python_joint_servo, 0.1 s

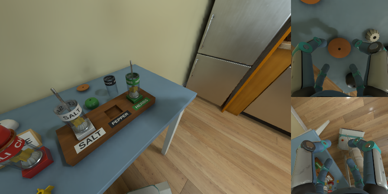R joints 77 110 -70 132 -71 84 76, 295 -414 1125, -1 0 -100, -80 59 1, 49, tips 0 -31 123, 32 0 123, 0 31 123, -32 0 123. L joints 57 108 -113 122 -108 34 -13, 196 529 868, 0 0 -100, 71 -70 0, 69, tips 0 41 123, 42 0 123, 0 -41 123, -41 0 123. Torso joints 528. Base. Head -13 42. Camera 157 -18 1129, 73 -16 -67, -22 -98 0
right.servo_j([1.348, 1.913, -1.219, 2.295, -1.242, 1.473, 1.323])
right.gripper.move(0.049)
right.move_thumb(0.000, -0.031, 0.123)
right.move_index(0.032, 0.000, 0.123)
right.move_middle(0.000, 0.031, 0.123)
right.move_ring(-0.032, 0.000, 0.123)
left.servo_j([1.001, 1.885, -1.980, 2.133, -1.880, 0.588, -0.227])
left.gripper.move(0.069)
left.move_thumb(0.000, 0.041, 0.123)
left.move_index(0.042, 0.000, 0.123)
left.move_middle(0.000, -0.041, 0.123)
left.move_ring(-0.041, 0.000, 0.123)
torso.move(0.528)
base.move(0.000, 0.000, 0.000)
head.move(-0.221, 0.731)

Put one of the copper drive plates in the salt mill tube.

right.gripper.move(0.050)
right.move_middle(0.000, 0.032, 0.123)
left.servo_j([0.953, 1.808, -1.993, 2.081, -1.951, 0.531, -0.150])
left.gripper.move(0.070)
left.move_middle(0.000, -0.042, 0.123)
head.move(-0.222, 0.729)
